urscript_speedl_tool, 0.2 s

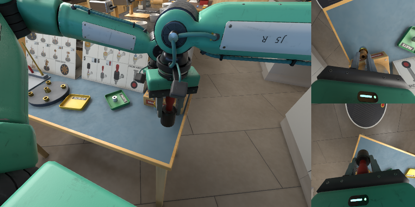R 35 283 269, -1 100 0, -99 -1 -17, 40. L 9 376 426, 0 100 0, -69 0 73, 21. Camera 509, 0 69 73, 100 0 0

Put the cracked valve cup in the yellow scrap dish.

speedl(in_tool([0.000, 0.000, 0.000, 0.00, 0.00, 0.00]), a=5) # right
rq_move(182) # right
speedl(in_tool([0.060, 0.088, -0.069, 0.01, 0.01, -0.06]), a=5) # left
rq_move(255) # left
